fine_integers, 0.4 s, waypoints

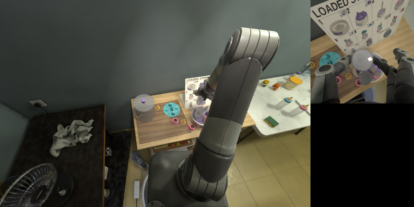R 634 -210 259, 43 -17 -89, -31 -95 3, 51, tips 0 -39 175, 30 96 176, 0 35 178, -30 94 176. Camera 12 157 1034, 57 1 -82, 1 -100 0
63422,-21028,25872,29211,-4522,7032,5093,0,-3879,17544,3034,9571,17582,0,3543,17767,-3034,9429,17594

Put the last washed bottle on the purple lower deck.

60836,-28447,24998,27731,-8359,6622,3627,0,-2244,17155,3034,9544,17593,0,1229,17109,-3034,9438,17587
